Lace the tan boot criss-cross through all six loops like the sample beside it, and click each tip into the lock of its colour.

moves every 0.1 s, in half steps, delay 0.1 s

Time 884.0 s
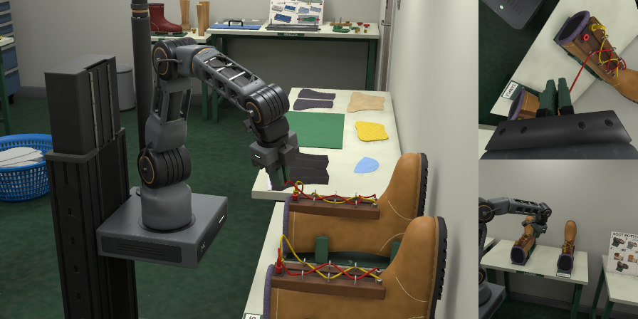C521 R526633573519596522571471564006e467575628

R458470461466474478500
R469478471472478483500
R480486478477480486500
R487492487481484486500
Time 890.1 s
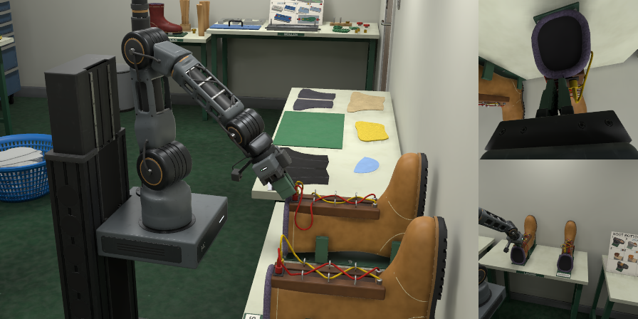C521 R536654602555582485526500596006e445573651

hold
R500498502500500500510
R500498502500500500508
hold
hold
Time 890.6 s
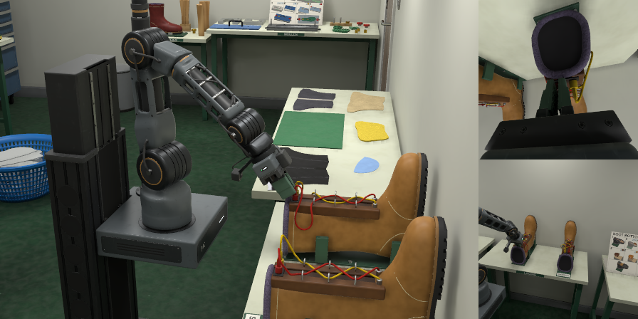C521 R536654602555582485526500596013e445573650

R500498500
hold
R494492499
R482478502
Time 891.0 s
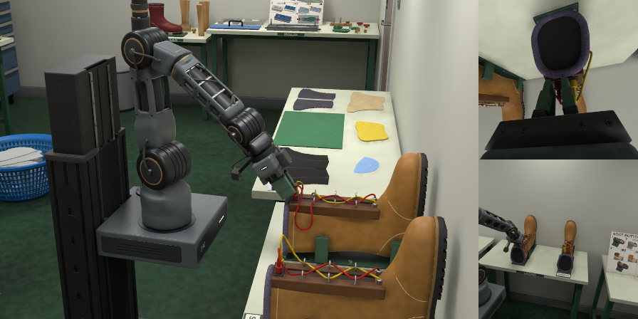C521 R535654602555582485526500596014e445573651

R473458505
R471438507
R479422504500500500540
R492410501500500500540
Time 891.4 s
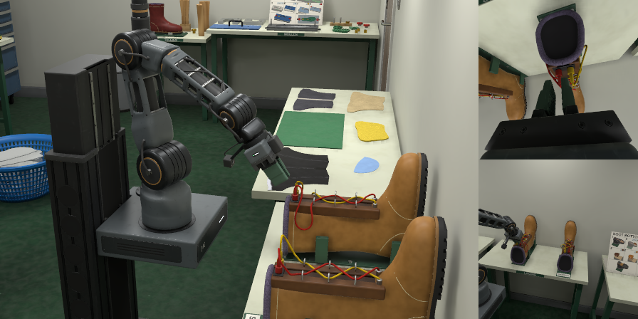C521 R530643603555582485526500597014e438575656

R502416498500500500540
R506434499500500500540
R506462499500500500538
R504484500
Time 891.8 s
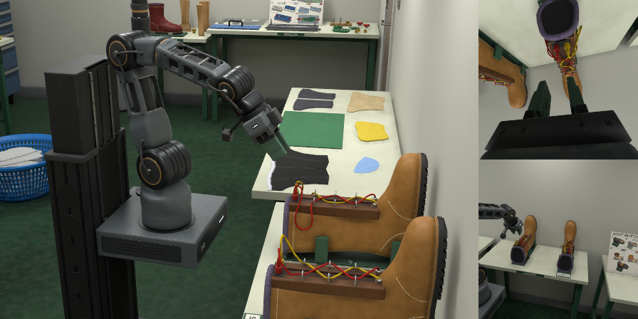C521 R530627603555582485526500597035e434576659

hold
hold
hold
hold
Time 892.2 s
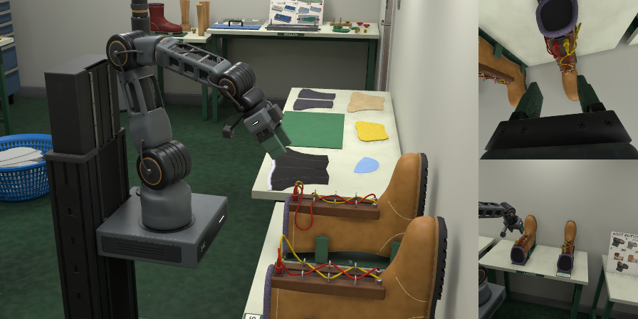C521 R531626603555582485526500597060e434576659

hold
hold
hold
R500500498
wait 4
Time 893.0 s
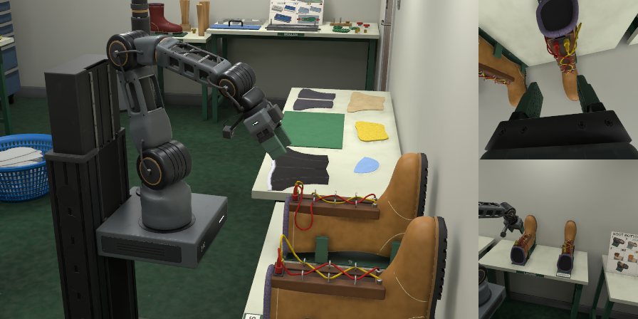C521 R531626603555582485526500597060e434576659

hold
hold
hold
hold
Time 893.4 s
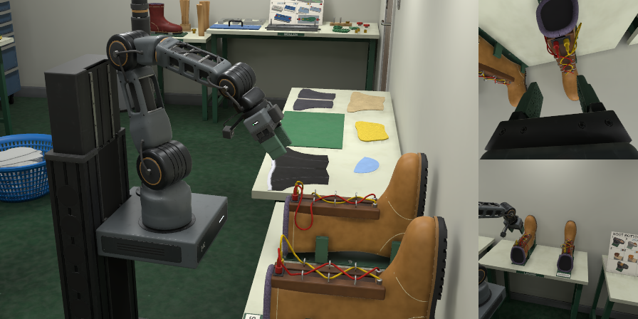C521 R531626603555582485526500597060e434576659

hold
hold
hold
hold
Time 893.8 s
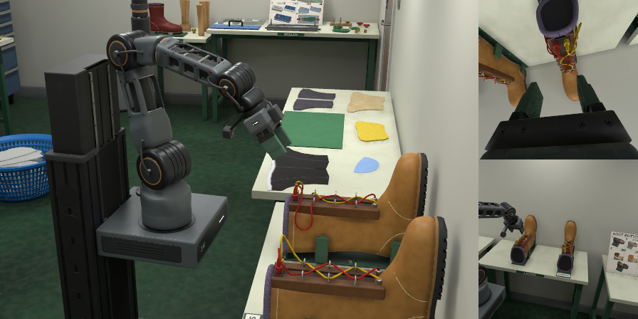C521 R531626603555582485526500597060e434576659

done
